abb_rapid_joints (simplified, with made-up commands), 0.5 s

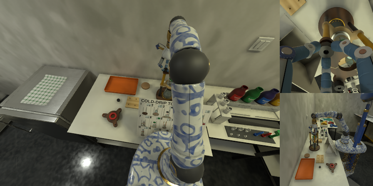R joints -26 30 -29 73 15 80 64, 568 68 324, 0 1 -100, 40 -92 -1, 22, tips 0 -19 146, 16 8 146, -16 9 146. Torso joints 578. Base. Head 8 53. Camera 14 161 774, 59 8 -80, 14 -99 0
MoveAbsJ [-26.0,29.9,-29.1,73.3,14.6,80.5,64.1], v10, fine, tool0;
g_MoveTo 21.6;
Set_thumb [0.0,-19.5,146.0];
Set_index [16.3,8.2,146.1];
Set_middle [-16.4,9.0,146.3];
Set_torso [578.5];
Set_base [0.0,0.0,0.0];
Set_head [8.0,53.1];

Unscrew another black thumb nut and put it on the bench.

MoveAbsJ [-19.0,28.2,-18.1,73.2,9.0,79.9,3.0], v100, fine, tool0;
g_MoveTo 7.1;
Set_thumb [0.0,-3.1,138.5];
Set_index [-4.0,-2.7,134.2];
Set_middle [5.1,-2.5,133.5];
Set_base [-0.1,-0.1,0.0];
